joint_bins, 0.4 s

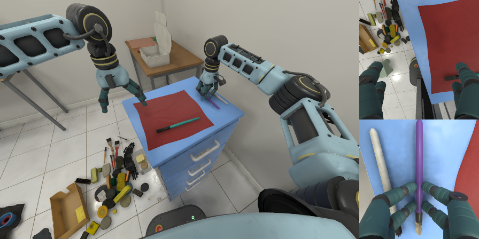R joints 89 41 -79 69 86 -100 -77, 578 -280 968, 0 0 -100, -24 97 0, 6, tips 19 -11 130, 19 11 131, -19 11 131, -19 -12 130. L joints 115 25 -98 83 -68 96 -32, 493 83 1066, 0 0 -100, 0 -100 0, 112, tips 19 66 131, 19 -66 131, -19 -66 131, -19 66 131. Torso joints 651. Base. Head -15 49. Camera 130 -21 1348, 63 -17 -75, -26 -97 0

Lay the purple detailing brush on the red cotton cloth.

132 129 133 154 135 118 102 0 128 128 128 128 128 128 128 128 128 128 128 128 128 128 128 128 128 128 128 255 128 128 128 128 128 128 128 128 128 128 128 128 128 128 128 128 128 128
